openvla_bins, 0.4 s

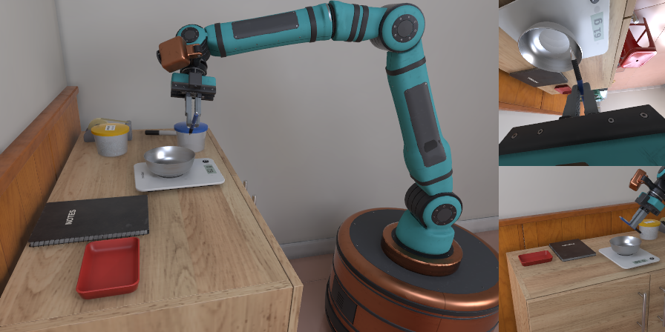R -142 -113 878, 4 96 -29, 96 4 27, 9. Camera 403, 5 -92 -39

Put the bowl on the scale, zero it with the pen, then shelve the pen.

88 162 79 164 85 131 2
